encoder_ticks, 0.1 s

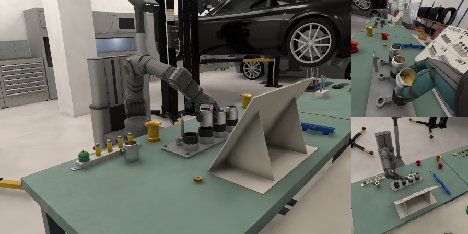R joints 39 31 32 74 31 84 -55, 490 11 130, -38 32 -87, 64 77 1, 46, tips 13 11 105, 18 70 105, 3 70 105. Torso joints 430. Base. Camera 1139 -804 419, -68 68 -28, 71 70 -4
2491,2398,2408,2890,2400,3003,1419,46,13,11,105,18,70,105,3,70,105,430,0,0,2048

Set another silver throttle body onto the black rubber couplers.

2489,2391,2407,2900,2394,2990,1409,31,16,48,93,17,46,101,4,53,101,430,0,0,2048
